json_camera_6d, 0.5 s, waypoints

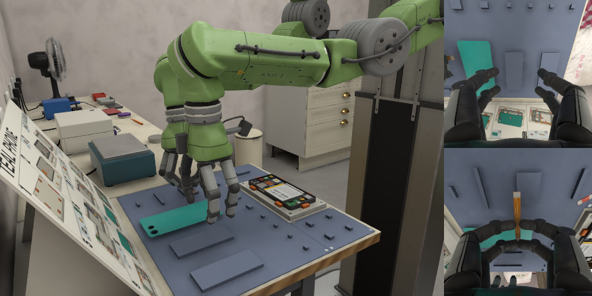R -71 88 740, 13 98 14, 87 -18 46, 3, tips 18 -10 131, 18 10 131, -18 6 129, -18 -6 129. L -22 96 579, 5 94 33, 49 27 -83, 64, tips 18 40 147, 18 -40 147, -18 -40 147, -18 40 147. Base. Camera 359, -4 -95 -32
{"right": {"position": [-0.071, 0.088, 0.740], "rotation": [-0.475, -0.058, 0.878, 0.870, -0.179, 0.459], "gripper": 0.003, "thumb": [0.018, -0.010, 0.131], "index": [0.018, 0.010, 0.131], "middle": [-0.018, 0.006, 0.129], "ring": [-0.018, -0.006, 0.129]}, "left": {"position": [-0.022, 0.096, 0.579], "rotation": [0.873, -0.200, 0.445, 0.485, 0.267, -0.833], "gripper": 0.064, "thumb": [0.018, 0.040, 0.147], "index": [0.018, -0.040, 0.147], "middle": [-0.018, -0.040, 0.147], "ring": [-0.018, 0.040, 0.147]}, "base": [0.000, 0.000, 0.000]}

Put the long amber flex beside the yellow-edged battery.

{"right": {"position": [0.080, 0.085, 0.727], "rotation": [-0.475, -0.056, 0.878, 0.869, -0.190, 0.458], "gripper": 0.000, "thumb": [0.018, -0.006, 0.128], "index": [0.018, 0.004, 0.128], "middle": [-0.018, 0.003, 0.128], "ring": [-0.018, -0.003, 0.128]}, "left": {"position": [-0.028, 0.101, 0.575], "rotation": [0.874, -0.188, 0.449, 0.485, 0.267, -0.833], "gripper": 0.064, "thumb": [0.019, 0.040, 0.147], "index": [0.018, -0.040, 0.147], "middle": [-0.018, -0.041, 0.147], "ring": [-0.018, 0.041, 0.147]}, "base": [0.000, 0.000, 0.000]}
